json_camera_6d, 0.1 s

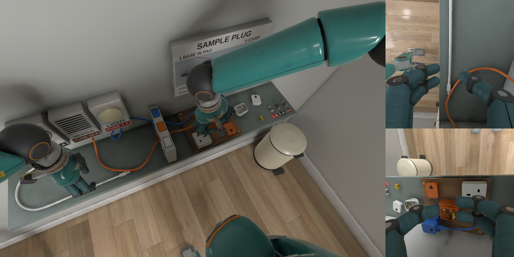R 72 -9 596, 21 37 91, -89 46 3, 21, tips 0 -22 130, 12 15 131, -12 16 131. L -300 139 527, -5 48 87, -40 -81 43, 30, tips 0 24 146, 12 -23 147, -12 -23 147. Base. Camera 633, 5 -48 -88
{"right": {"position": [0.072, -0.009, 0.596], "rotation": [0.403, 0.811, -0.424, -0.890, 0.456, 0.025], "gripper": 0.021, "thumb": [0.000, -0.022, 0.130], "index": [0.012, 0.015, 0.131], "middle": [-0.012, 0.016, 0.131]}, "left": {"position": [-0.300, 0.139, 0.527], "rotation": [-0.913, 0.333, -0.234, -0.405, -0.809, 0.425], "gripper": 0.030, "thumb": [0.000, 0.024, 0.146], "index": [0.012, -0.023, 0.147], "middle": [-0.012, -0.023, 0.147]}, "base": [0.000, 0.000, 0.000]}

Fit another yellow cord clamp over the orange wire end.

{"right": {"position": [0.072, -0.009, 0.596], "rotation": [0.403, 0.811, -0.424, -0.890, 0.456, 0.025], "gripper": 0.017, "thumb": [0.000, -0.019, 0.130], "index": [0.012, 0.015, 0.131], "middle": [-0.012, 0.016, 0.131]}, "left": {"position": [-0.300, 0.139, 0.527], "rotation": [-0.913, 0.333, -0.234, -0.405, -0.809, 0.425], "gripper": 0.029, "thumb": [0.000, 0.024, 0.146], "index": [0.012, -0.022, 0.147], "middle": [-0.012, -0.023, 0.147]}, "base": [0.000, 0.000, 0.000]}
